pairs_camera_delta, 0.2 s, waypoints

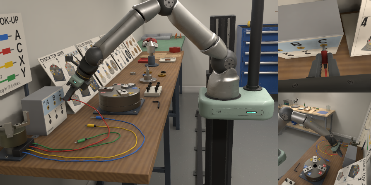R -305 19 1258, -57 73 37, 22 -30 93, 12. Camera 484, -5 -95 -29

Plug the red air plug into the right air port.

position x=-8 y=+0 z=+2 rotation rx=-0.1 ry=-0.2 rz=+0.2 grip=-12
